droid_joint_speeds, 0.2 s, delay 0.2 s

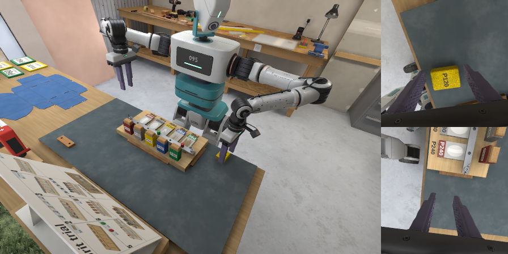R joints 112 58 -88 118 110 -102 -27, 372 -241 1050, 0 1 -100, 100 -1 0, 37. L joints 118 75 -125 126 91 -80 131, 351 329 892, 0 1 -100, 99 -14 0, 80. Torso joints 346. Base. Camera 923 427 1512, -67 -35 -65, -52 85 8

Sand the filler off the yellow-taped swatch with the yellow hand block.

[0.00, 0.00, 0.00, 0.00, 0.00, 0.00, 0.01, 0.71, -0.04, -0.01, -0.02, 0.00, -0.04, 0.04, 0.02, 0.69, 0.000, 0.000, 0.000, 0.00]
